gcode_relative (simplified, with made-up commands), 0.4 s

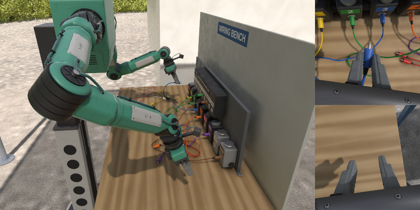R 431 -453 174, 42 0 -91, 0 -100 0, 36. L 504 321 229, 40 -11 -91, -26 -97 0, 14. Base. Camera 280 -1105 755, 6 90 -44, 100 -7 -2

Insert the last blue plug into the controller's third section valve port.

T1 G91 G1 X0.1 Y-0.5 Z-0.3
T2 G91 G1 X57.9 Y-22.2 Z-13.0 A0.0 B-0.2 C13.2 S0.0
